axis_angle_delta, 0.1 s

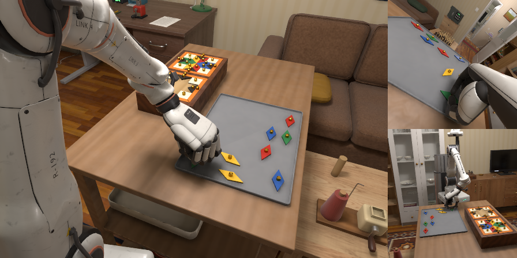R 463 -174 13, -1 0 -100, -27 -96 0, 0, tips 24 52 155, 26 78 157, 9 62 101, -14 58 89, -31 56 80. Base. Camera -87 -218 578, 77 8 -63, 13 -99 3

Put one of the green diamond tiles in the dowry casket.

position: 0.0 0.1 0.9; thumb: 0.0 0.3 -0.1; index: 0.0 -0.2 -0.1; middle: 0.0 0.0 0.0; ring: 0.0 0.0 0.0; little: 0.0 0.0 0.0
base: 0.0 0.0 0.0
